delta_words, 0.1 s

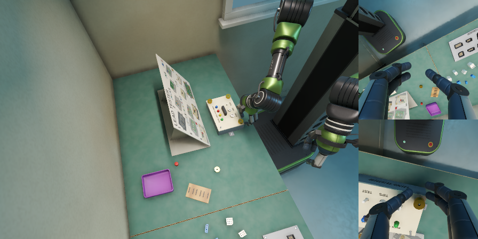R 239 864 520, 4 100 3, 55 0 -84, 24, tips 0 -20 145, 12 21 147, -12 22 147. L 362 655 248, -1 100 -1, -31 -1 -95, 29, tips 0 23 145, 12 -22 147, -12 -23 147. Base. Camera 926, -8 85 52, 100 9 0

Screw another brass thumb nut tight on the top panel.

R left 20 up 3 near 12 tipnear 2 ccw 38 tipleft 2 open 2t500498500i500500500m500500500 L left 5 down 1 tipaway 0 open 1t500500500i500500500m500500500 B501500500
